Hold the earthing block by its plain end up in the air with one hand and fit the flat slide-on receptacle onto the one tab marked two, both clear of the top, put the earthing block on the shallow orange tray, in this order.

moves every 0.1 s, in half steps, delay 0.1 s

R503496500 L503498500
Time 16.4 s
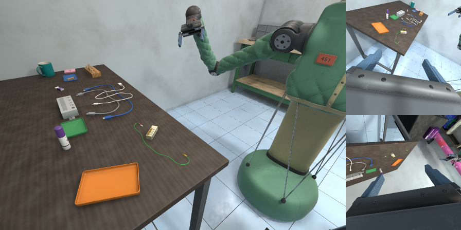C532 R527542481490556418591472470110e593606583 L593548306427544553556493583110e741587274

R501498499 L493502507500496500500
R500500494501498501500 L475510521500488497500
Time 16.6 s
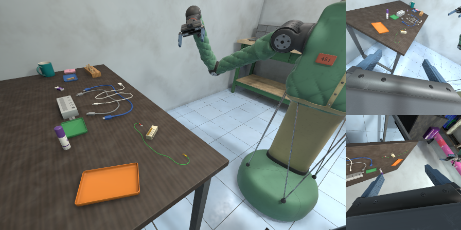C532 R527542481490556418591472470110e593606583 L592548306427544552555493583110e741587274

R497504492503496503500 L453520538500478494500
R497504492503496503500 L434530550501470493500
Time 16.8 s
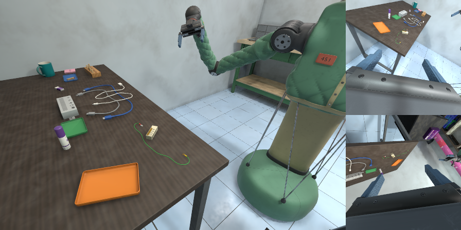C532 R527543480490556418592473470110e592606583 L589549309425545549551492586110e740587274

R497502492503496503500 L424536558501466493500
R497502492 L421536560500464492500
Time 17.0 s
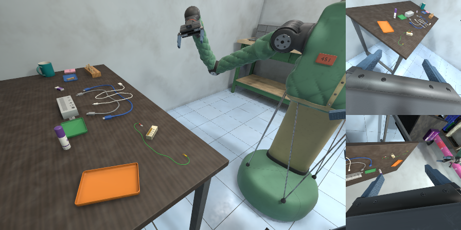C532 R526543479491557418592474471110e592605583 L581553314422547540541491591110e735587274

R498504490503496503500 L420536562500464492500
R497506489504496501481 L423538562503464491489
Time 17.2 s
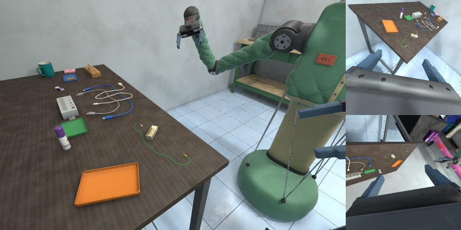C532 R525544478491558419593475472110e591604583 L572557321419550530528490595110e727588275

R495506487504494501500 L424538560503464491500
R492506485504494504460 L421536560500462492475
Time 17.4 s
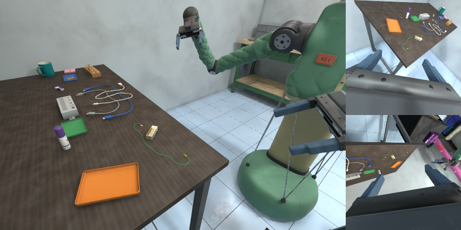C532 R524545477493559420593475473104e590603583 L564562327417552520516488598108e717591277

R491508483504492504475 L421536560500462492500
R492510485506492503473 L424536560500464492487
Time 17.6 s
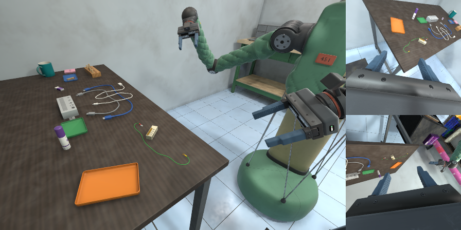C532 R523546475494560421594477475068e589602584 L556566333417555509502488599085e705594281

R494510483506494503500 L427538560501464490500
R494508483504494504475 L428536559501464490486
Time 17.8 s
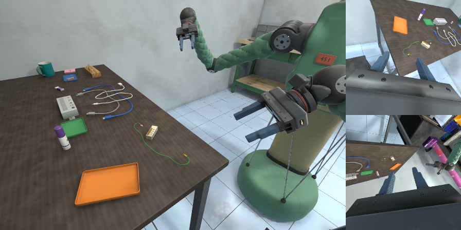C532 R522548474496562422595478478045e587600584 L547570340418558499489487599072e693596287

R494508483504494504500 L427536560500462492500
R492508485506494503494 L427536560500462492497
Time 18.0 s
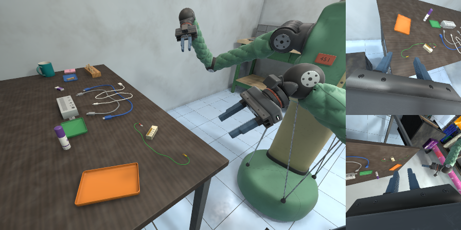C532 R521549471497564423596480480022e585597584 L537575347422561486473488595058e676599297

R491508483507492504500 L424538563500464492500e386482569
R491508483504492504500 L428536562500464492500e392436542
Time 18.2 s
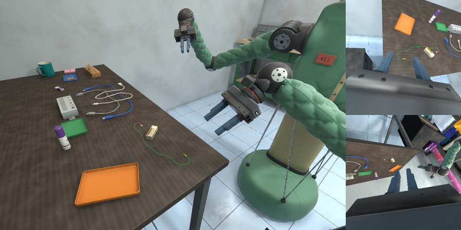C532 R519550470498565424596481481018e584596584 L531578352426563478463488592055e669600301

R494508483504494504500 L428536562501464490500e389404533
R494508483504494504500 L431534559501464490500e391394540
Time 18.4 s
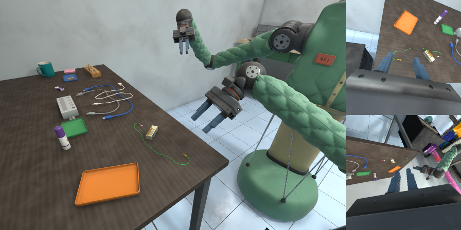C532 R518552468499566425597483484018e582594584 L523583359431566469451490586055e659594306

R494506483504494504500 L431534562501464490500e390392556
R494506486504494504500 L431534562501466490500e391396573
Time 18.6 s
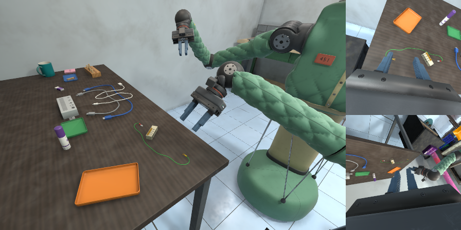C532 R517553467500568426598485486018e581592584 L515587365438568460439491579055e647583309

R495506490503496503500 L430534563501466490500e394402590
R497504492503496503500 L428534565501464493500e393400608
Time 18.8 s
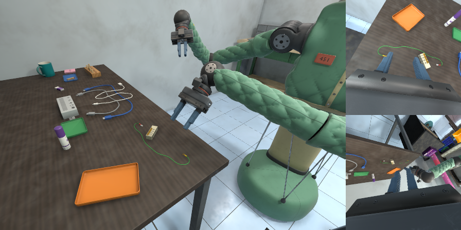C532 R516554465501569428598486488018e580590585 L507591372447570453429494571055e637571316

R497502492503496503500 L433532563501466493500e402410622
R497500492503496503500 L433532563503466491500e411444644
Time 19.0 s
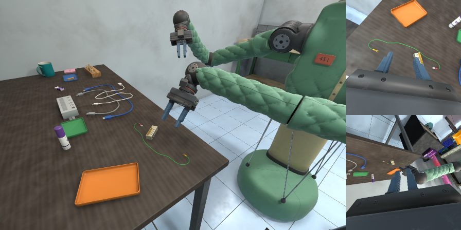C532 R515555464502570428599487489018e579589585 L499596378455571446421495561055e626561326

R498502490 L441526557503470491500e428480647
R500504492503496500500 L455522545503476494500
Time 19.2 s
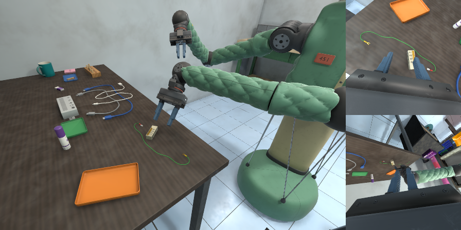C532 R515556464502570429599488490018e578587585 L492599385465573442413498550055e617553339

R501500493 L477512525501486496500
L493504510
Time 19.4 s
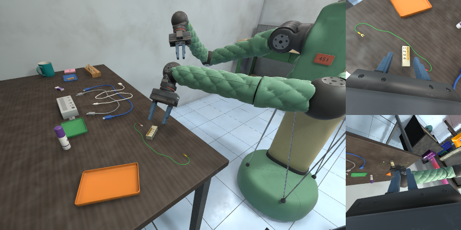C532 R514557463503571430599487492018e577586585 L487601389471574439410500543055e611553351

R504496498
L504496501
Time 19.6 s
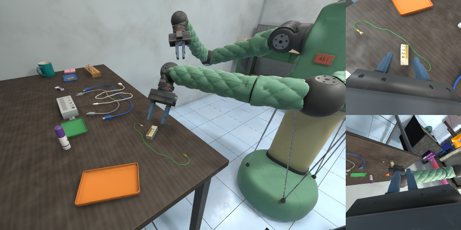C532 R514556462503571430599487492018e576585585 L486602389472574439409500542055e610553355

hold
hold
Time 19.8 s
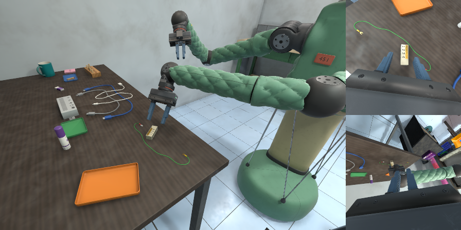C532 R514556462503571430599487492018e576585585 L487602389472574439409500542055e610553355

R503496500 L503496500
R506494500 L506494500
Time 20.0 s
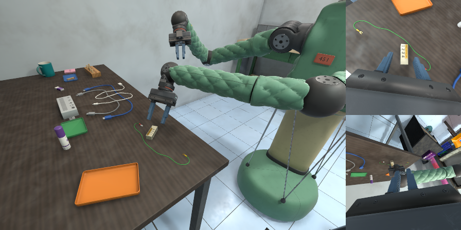C532 R514556463503571430599487492018e577585585 L486602390472574439409500542055e610553355

hold
hold
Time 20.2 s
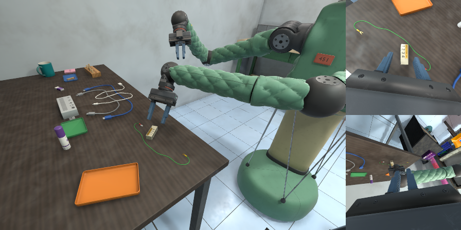C532 R514556463503571430599487492018e576585585 L487602390472574439409500542055e610553355

hold
R503496500 L503500500
L498516496500496500500
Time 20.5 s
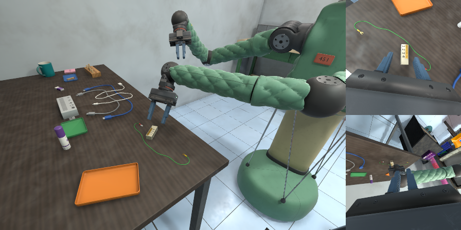C532 R515556462503571430599487492018e577585585 L487602390472574439409500542055e610553355

L497534492499492501500
L495538490499492501500
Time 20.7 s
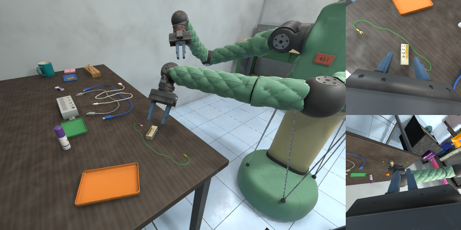C532 R515556462503571430599487492018e576585585 L487603389473574439409500541055e610554356

L498534490501494501500
L500524492
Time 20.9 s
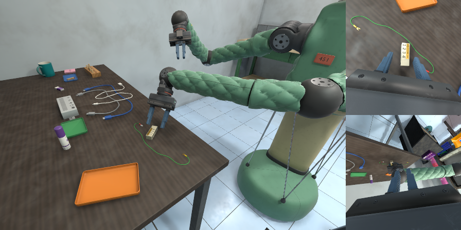C532 R514556462503571430599487492018e576585585 L486608388474574438408500538055e610556358

L501516493
hold
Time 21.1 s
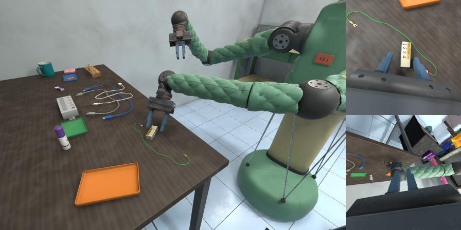C532 R514556462503571430599487492018e576585585 L485611387475574438407499537055e610558359

R503496500
L503498500500500500460
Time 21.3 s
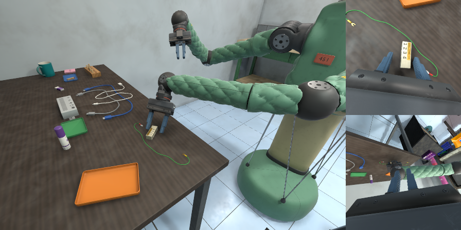C532 R514556462503571430599487492018e576585585 L485612387475574438407499537055e610558359

L503498500500500500460
L503496500500500500460
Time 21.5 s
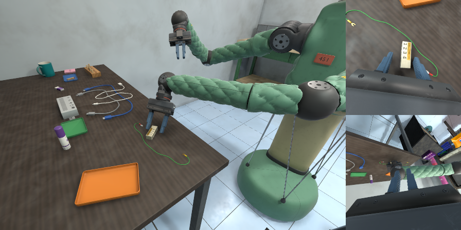C532 R514556462503571430599487492018e576585585 L485612387475574438407499537055e610558359

L503496500500500500460
L503496500500500500468
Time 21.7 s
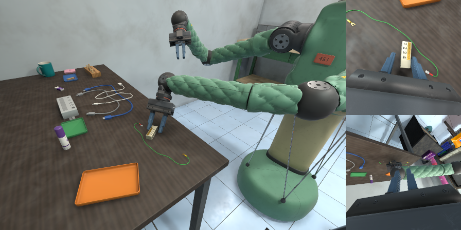C532 R514556462503571430599487492018e576585585 L485612387475574438407500537031e610558359

hold
hold
hold
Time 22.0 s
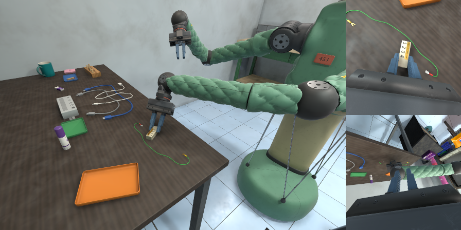C532 R514556462503571430599487492018e576585585 L485612387475574438407500537024e610558359

R497504492503496503500 L504484498
R491510480506492505500 L506472497501504501500
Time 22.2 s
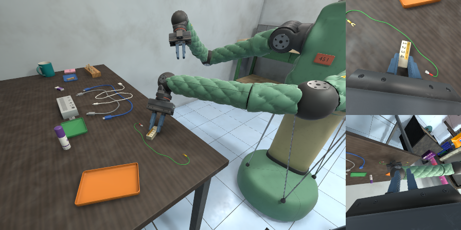C532 R514556462503571430599487492018e576585585 L485612387475574438407500537024e610558359

R485516472509490505500 L508458491503508503500
R482520469510488507500 L511454488506510503500
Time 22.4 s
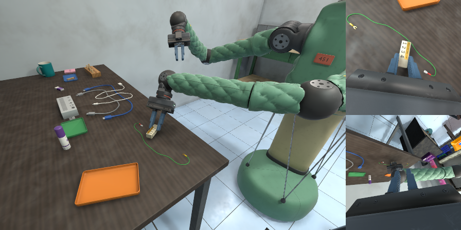C532 R513558460504573432599490495018e575582585 L485609386474575439408499539024e610557357

R476524464512484508500 L514454485510514504500
R475526460513482509500e456400500 L516462480513520504500
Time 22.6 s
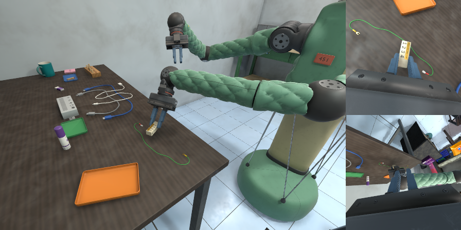C532 R510561456506576435600492500018e571577585 L486604385470576442410497543024e611555352

R472528457514482508500e452382496 L519470474514524505500
R473528458514482508500e452366490 L520474472516528507500
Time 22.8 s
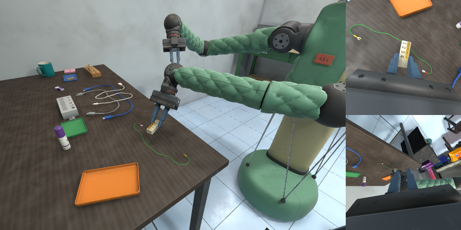C532 R507564452508579440600495506018e567567584 L488601383465578448413493550024e614554345

R476524467512484508500e462374491 L520480475516526507500
R484516476507488507500 L516484483511520505500
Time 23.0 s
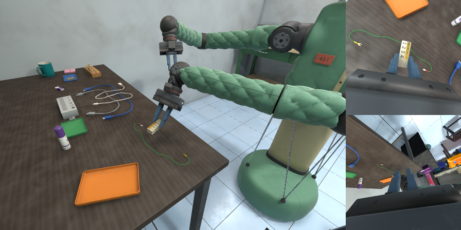C532 R504568447510583445599497513018e562554584 L490599380458580457419488558024e618554336

R487514485507492504500 L514488485510516504500
R485512483507492504500 L514486485510516504500
